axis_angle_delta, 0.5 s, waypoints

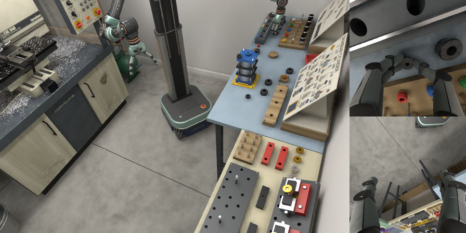R 438 -361 1098, 12 2 -99, 0 100 2, 126, tips 0 -75 146, 12 74 147, -12 74 147. L 305 691 859, 0 -1 -100, -26 97 0, 20, tips 0 20 145, 12 -17 146, -12 -18 147. Base. Camera 1538 -546 1866, -65 18 -74, 41 90 -15

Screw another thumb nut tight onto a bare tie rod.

right position: 0.0 0.0 0.0; rotation: -0.32 0.95 -0.07 0.5
left position: 1.8 -0.8 6.0; rotation: 0.04 -0.03 1.00 7.5; gripper: 0.5; thumb: 0.0 -1.0 -0.3; index: 0.0 0.6 -0.2; middle: 0.0 0.9 -0.3
base: 0.0 0.1 0.0
